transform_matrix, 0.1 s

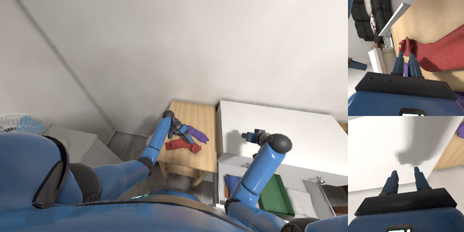R 507 -342 456, 59 0 -81, 1 100 0, 44. L 461 -25 355, -34 -73 -59, 33 50 -80, 16. Base. Head 11 52. Camera 105 15 1054, 61 12 -78, 20 -98 0
right matrix: -0.810 0.008 0.587 0.507 0.007 1.000 -0.005 -0.342 -0.587 0.000 -0.810 0.456; gripper: 0.044
left matrix: -0.879 0.333 -0.341 0.461 0.471 0.496 -0.730 -0.025 -0.074 -0.802 -0.593 0.355; gripper: 0.016
base: 0.000 0.000 0.000
head: 0.200 0.900

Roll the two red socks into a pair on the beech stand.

right matrix: -0.810 0.008 0.587 0.507 0.007 1.000 -0.005 -0.342 -0.587 0.001 -0.810 0.456
left matrix: -0.882 0.374 -0.288 0.461 0.462 0.560 -0.687 -0.025 -0.095 -0.739 -0.667 0.360; gripper: 0.020
